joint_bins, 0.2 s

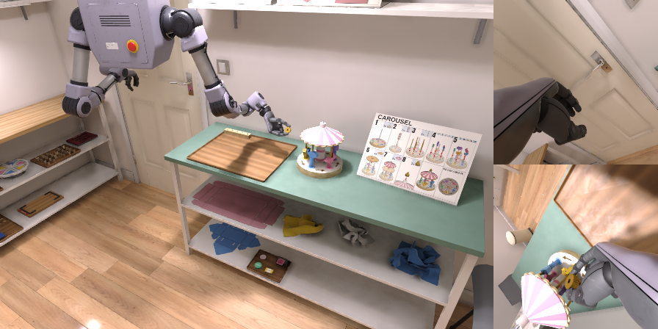R joints -2 19 72 -27 -92 -85, 263 -589 171, -21 -98 -7, -28 13 -95, 10, tips 14 30 124, 22 65 125, 5 45 63, -12 43 56, -28 40 51. L joints -28 10 136 0 -50 0, 382 304 305, 36 12 -93, -93 13 -35, 25, tips 15 -27 124, 22 -67 125, 5 -67 125, -11 -40 66, -27 -37 59. Torso joints 730. Base. Camera -1220 -796 885, 82 23 -52, 25 -97 -4

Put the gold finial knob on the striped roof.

119 136 132 114 131 169 0 128 128 128 128 128 128 128 128 128 128 128 128 128 128 128 128 129 128 128 128 128 66 128 128 128 128 128 128 128 128 128 128 128 128 128 128 128 128 128 128 128
